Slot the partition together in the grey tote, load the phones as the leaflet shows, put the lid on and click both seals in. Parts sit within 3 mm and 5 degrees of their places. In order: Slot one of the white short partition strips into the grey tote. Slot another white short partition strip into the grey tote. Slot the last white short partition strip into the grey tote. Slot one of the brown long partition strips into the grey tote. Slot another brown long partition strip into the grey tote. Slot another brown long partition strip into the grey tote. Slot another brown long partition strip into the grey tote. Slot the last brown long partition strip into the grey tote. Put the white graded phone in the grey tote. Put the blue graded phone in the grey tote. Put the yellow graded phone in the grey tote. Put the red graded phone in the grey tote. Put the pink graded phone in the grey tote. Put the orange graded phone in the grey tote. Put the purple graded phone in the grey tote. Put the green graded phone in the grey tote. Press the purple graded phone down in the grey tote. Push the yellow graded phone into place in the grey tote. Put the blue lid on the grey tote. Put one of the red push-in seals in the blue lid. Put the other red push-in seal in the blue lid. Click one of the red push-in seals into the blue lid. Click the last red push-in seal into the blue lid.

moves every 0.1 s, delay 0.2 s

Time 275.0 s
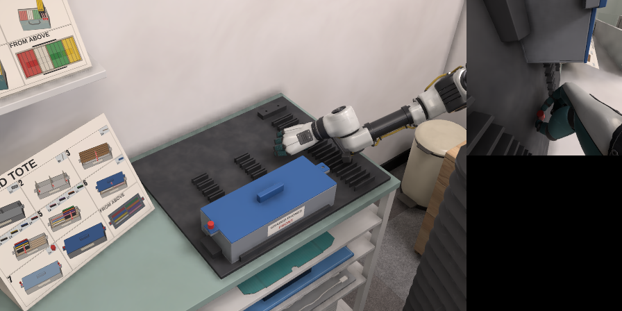C542 R532772560456570556419495442009t515531624i515565625m507544574r490540566l479540559e646711549

Ri500497500
Rt500499500
Rt502515495i503486495m500500498r500501498l500500499
Rt504531486i506472487m500500497r500500497l500500497
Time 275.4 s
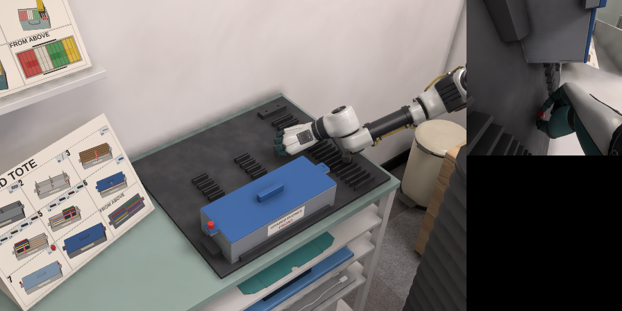C542 R532772560456570556419495442005t515533624i515563625m507544574r490540566l479540559e646711549

Rt505539479i507465480m500500497
Rt505537480m500500497r500500497
Rm500500497r500500497l501501498
Rt505529486i506471486m500500497l501501498
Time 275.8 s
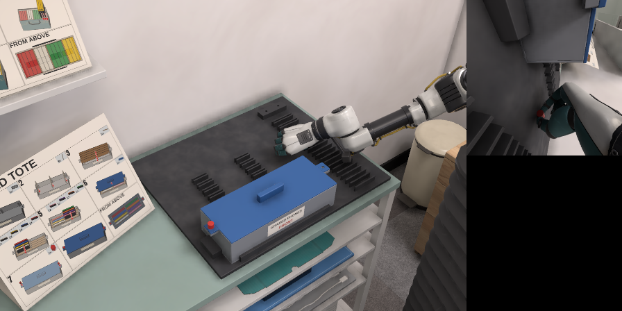C542 R532772560456570556419495442000t515536623i516560624m507544571r490540563l479540556e646711549

Rt504522491i504479491m500500497r500500497l500501498
Rt502514495i502486495m500500497l500500498
Rt502509497i501490497m500500497r500501497l500500498
R500496499t503512496i499487495m500500497r500501497l500501498
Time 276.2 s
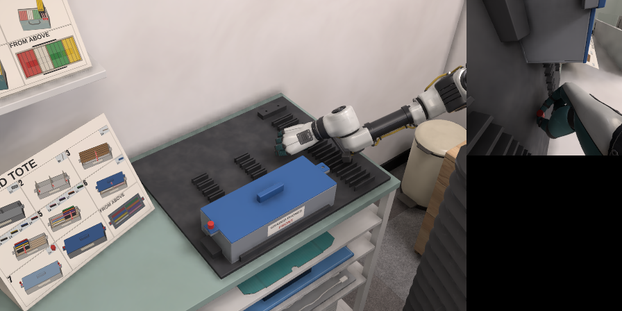C542 R532772560456570556419495442001t514537623i518560625m507544568r490540560l479541554e646711549

R500488499t503509497i501490497m500500497l500501498
R500481499t503510497r500501498
R500477499t502511497i501489497m500501498
R500478499t502512496i502488496r499502499
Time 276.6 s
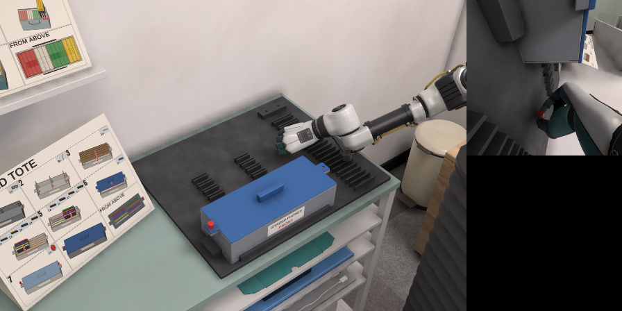C542 R532770560456570556419495442002t515535624i516561625m507544564r490541557l478542552e646710550

R499479499
R500484499t501512496
hold
R500497499t501511497i501489497
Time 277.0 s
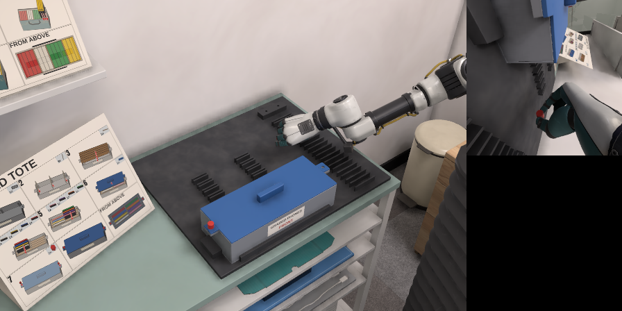C542 R532762560456570556419495442003t516535624i516560625m507545562r490543556l478542551e647705555

Ri501490497
hold
Rt501509497i501491497
R498496499498503500500t501508498i501492498
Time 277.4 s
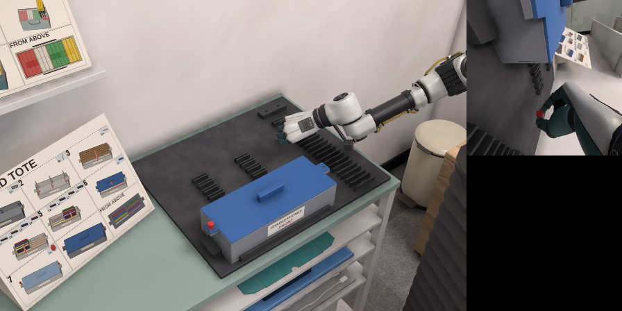C542 R532761560456570556419495442003t516535624i516561625m507545562r490543556l478542551e647703557

R496494499495506500500t501507498i501493498
R495492499493509500500
R495491499492510500500t500506498i501494498m500500501
R494490498491511500500t500505498r500500501
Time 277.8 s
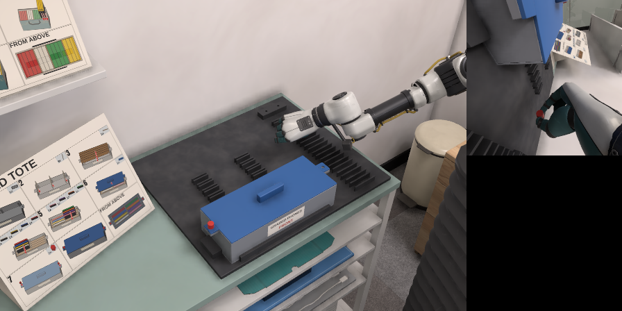C542 R531760560459573555416493446003t516535624i515561625m507545562r490543556l478542551e646703557

R494490498491512500500t500505499i501495499m500499502l500500501
R495491498491512500500t501506498i501494498
R496491497491511501500t501509498i501492498
R496491497492511501500t501508498m499501499
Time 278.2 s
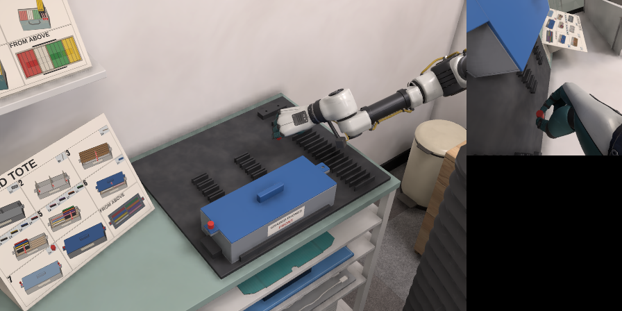C542 R529757560467579552409487460003t515535624i516561625m507544564r490543557l478542552e644704557

R496491497491511500500r500500499l500500499
R497491497491511500500t500507498
R497491497491511500500t500506498i501494498
R498492497491511500500t500505499i501495499m500499501r500500501l501500501
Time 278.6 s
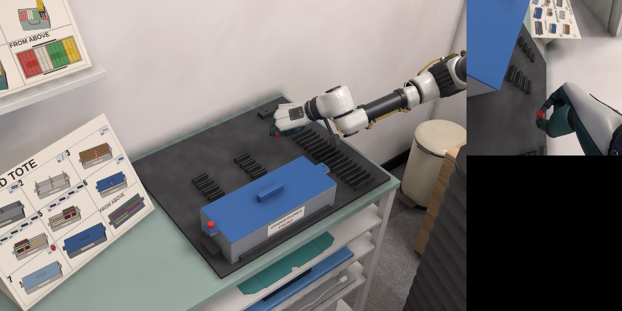C542 R528755559473585546404483476003t515535624i515561625m506545563r490543557l478542551e642704556

R497491496491511500500t501504499i501496499m500499502r500500502l501499502
R498492496493509500500m500499503
R498493496494508500500t500503499i500497499m500500503r500499502l501499502
Ri500496499r500499502
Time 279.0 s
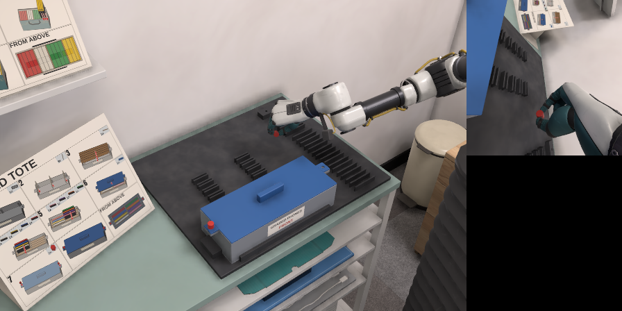C542 R527752557479590539402481492003t515535624i516561625m506544564r490542558l478541552e640704556

Rm500500502
Rt500504499l500500501
hold
hold
R500496498497503500500
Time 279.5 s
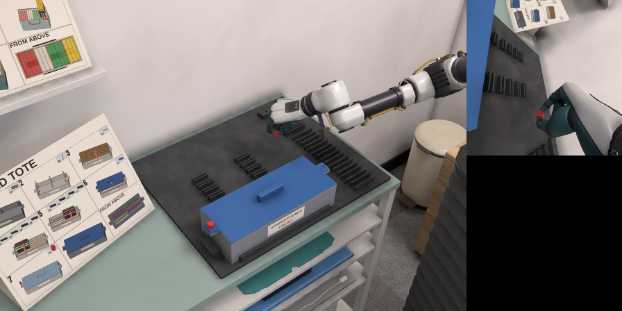C542 R527751557481591536402481498003t515534624i516561625m506544567r490541560l478540554e638704555

R499494496494507500500
R499491495492510500500
R499492494491511499500
R499491494491511499500
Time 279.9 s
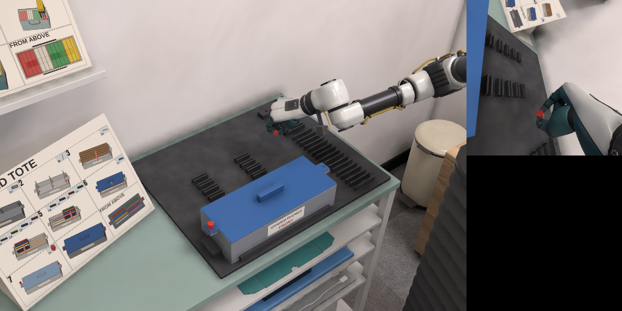C542 R527750556483593532402481505003t515535624i515561625m506544567r490541560l478540555e638704556

R499490493491511499500
R500490493491511499500
R500490493491512499500
R501490493491512499500
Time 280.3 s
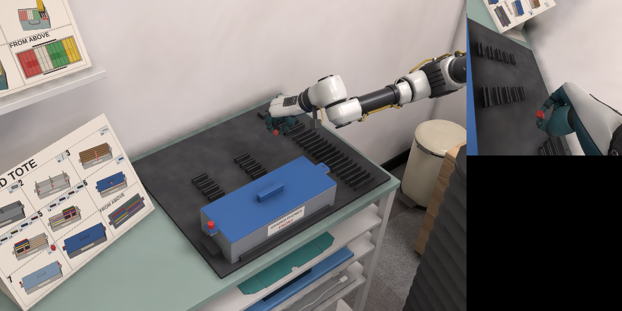C542 R527747553488597523404483521003t515535624i515561625m506544567r490541560l478540555e635704555

R501491492491511499500
R502489492491511499500
R502488491492511499500
R503489491493510499500
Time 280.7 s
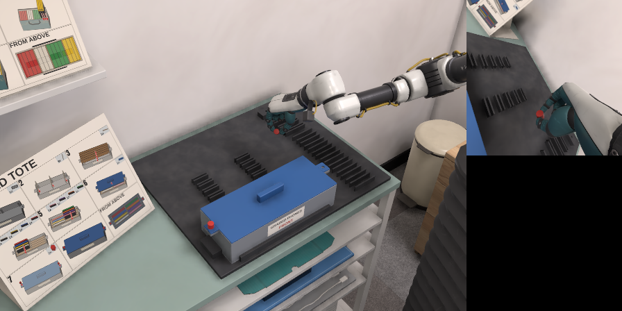C542 R527744551492599512408488537003t515535624i515561625m506544567r490541560l478540555e633704555

R502491492495508499500
R501493494497505499500
R501496497
hold
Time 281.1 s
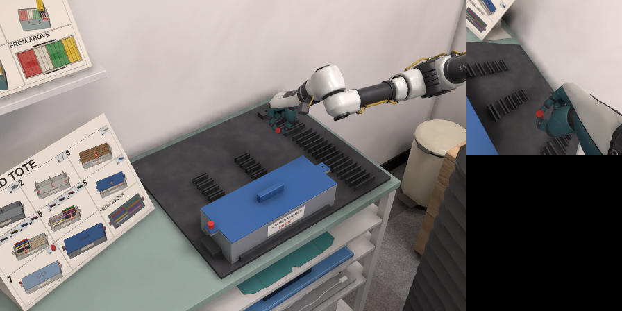C542 R528741548494600504413493549003t515535624i515561625m506544567r490541560l478540555e631704554

hold
hold
B502501497
B510505487
B521510473
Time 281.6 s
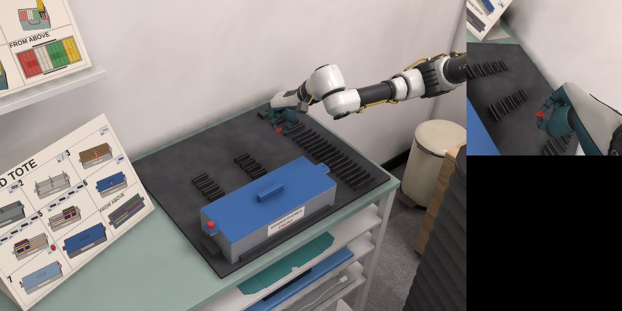C542 R528741547495600504414494550003t515535624i515561625m506544567r490541560l478540555e630704554

B531515458
B539519448
B545521441
B548522437
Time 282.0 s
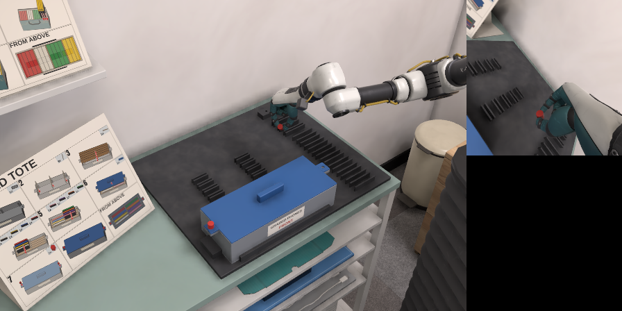C542 R530740552495600504417494556003t515535624i515561625m506544567r490541560l478540555e631705550

B547521439
B543520443
B536517452
B527513463
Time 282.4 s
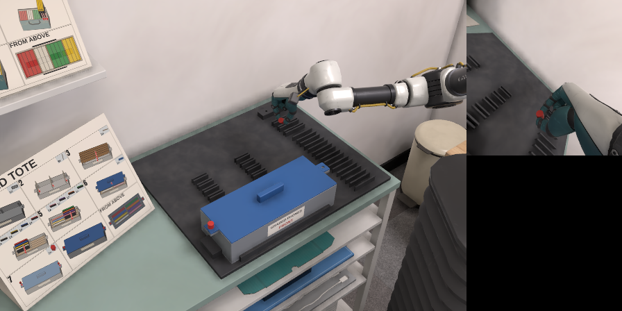C542 R531740559496600505429494570003t515535624i515561625m506544567r490541560l478540555e632704541

B517508477
hold
hold
hold
